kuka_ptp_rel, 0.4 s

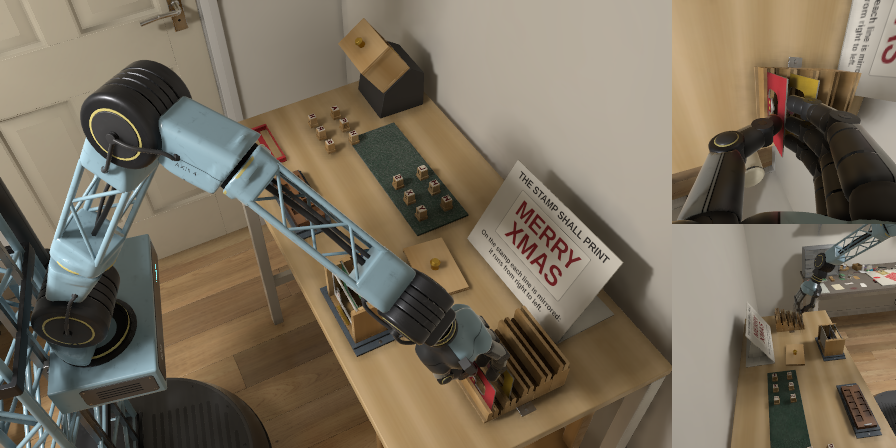R joints 12 25 -23 103 42 42 -71, 729 -293 101, 42 8 -90, 88 18 43, 1, tips 0 -14 176, 30 10 179, 0 10 178, -30 10 179. Torso joints 405. Base. Camera 436 -848 1163, 9 66 -75, 97 -22 -7

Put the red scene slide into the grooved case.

PTP_REL {A1 -4.31, A2 2.53, A3 -4.14, A4 -5.61, A5 -9.04, A6 7.12, A7 9.74}
GRIP(0.0)
SET_thumb({thumb_x 0.0, thumb_y 4.9, thumb_z -1.8})
SET_index({index_x 0.0, index_y -1.2, index_z -0.3})
SET_middle({middle_x 0.0, middle_y -1.1, middle_z -0.4})
SET_ring({ring_x 0.0, ring_y -1.1, ring_z -0.3})
